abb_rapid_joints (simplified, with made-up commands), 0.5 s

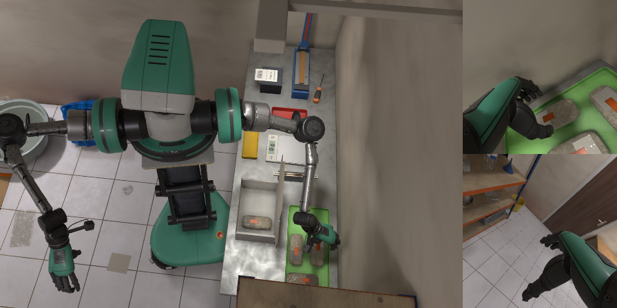R joints -14 107 12 120 79 -50 43, 454 -335 365, 0 0 -100, 100 0 0, 96, tips 15 -12 123, 21 106 124, 4 106 125, -13 107 122, -28 104 102. L joints 2 74 -29 96 30 -69 109, 384 541 100, 7 -3 -100, -23 -97 1, 66, tips 15 -6 124, 21 -87 126, 4 -88 125, -12 -88 122, -27 -88 109. Torso joints 454. Base. Camera 805 138 1687, -48 5 -87, 10 99 0
T_ROB_R: MoveAbsJ [-13.5,107.3,11.6,119.7,78.6,-49.9,43.4], v10, fine, tool0;
T_ROB_R: g_MoveTo 96.0;
T_ROB_R: Set_thumb [14.9,-12.0,123.1];
T_ROB_R: Set_index [21.1,105.6,124.2];
T_ROB_R: Set_middle [3.9,106.3,125.3];
T_ROB_R: Set_ring [-12.6,106.7,121.6];
T_ROB_R: Set_little [-28.2,104.4,102.2];
T_ROB_L: MoveAbsJ [2.1,73.9,-29.0,96.2,29.8,-68.9,108.5], v10, fine, tool0;
T_ROB_L: g_MoveTo 65.9;
T_ROB_L: Set_thumb [15.0,-6.3,124.3];
T_ROB_L: Set_index [20.8,-86.7,125.8];
T_ROB_L: Set_middle [3.6,-87.6,124.9];
T_ROB_L: Set_ring [-12.4,-87.8,121.6];
T_ROB_L: Set_little [-26.9,-88.2,109.5];
Set_torso [454.4];
Set_base [0.0,0.0,0.0];

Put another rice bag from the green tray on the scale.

T_ROB_R: MoveAbsJ [-13.6,107.3,11.7,119.7,78.7,-49.8,43.4], v10, fine, tool0;
T_ROB_L: MoveAbsJ [3.3,65.9,-31.7,88.2,23.6,-64.8,107.7], v150, fine, tool0;
T_ROB_L: Set_thumb [15.2,-6.8,124.3];
T_ROB_L: Set_index [20.8,-86.6,125.7];
T_ROB_L: Set_middle [3.7,-87.3,125.4];
T_ROB_L: Set_ring [-12.4,-88.0,121.6];
T_ROB_L: Set_little [-27.9,-90.6,108.4];
